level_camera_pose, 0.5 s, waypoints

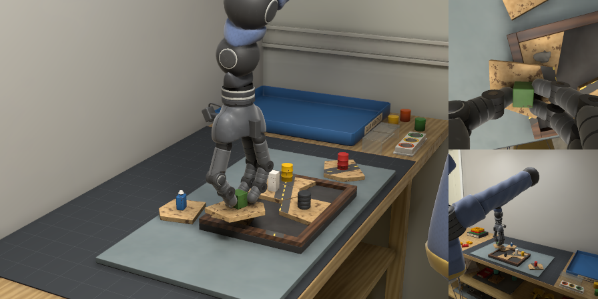R 23 556 1282, 1 100 -1, 72 0 69, 19, tips 0 -22 176, 15 20 177, -15 19 177. Camera 661, 0 34 94, 100 1 0
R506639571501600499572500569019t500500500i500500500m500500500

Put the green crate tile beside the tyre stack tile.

R511639588501600500600499491004t500518492i500486495m500485494
